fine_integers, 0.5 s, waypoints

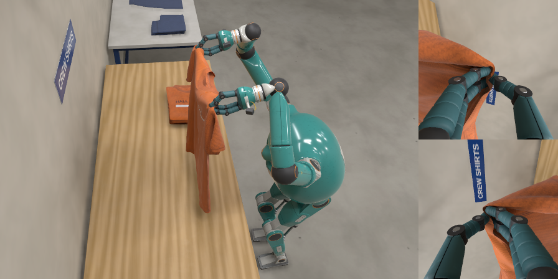R 492 -194 1511, 96 -2 -29, -29 0 -96, 0, tips 0 -4 145, 12 3 147, -12 4 147. L 486 192 1513, 96 0 -28, 28 1 96, 0, tips 0 8 145, 12 -4 147, -12 -3 147. Base. Camera 664 1175 2375, -12 -69 -72, -99 14 3
49196,-19423,151058,-14119,14330,-10700,0,0,-375,14541,1151,344,14701,-1151,431,14709,48578,19232,151344,14052,14161,10568,0,0,759,14541,1152,-390,14719,-1151,-257,14670,0,0,0

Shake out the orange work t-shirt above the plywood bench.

50344,-20011,151576,-14530,14733,-10384,0,0,2513,12586,1152,-2045,13309,-1151,-2032,13313,49887,19790,151912,14430,14589,10253,0,0,-2153,12670,1151,2023,13312,-1151,2054,13301,-2,13,1
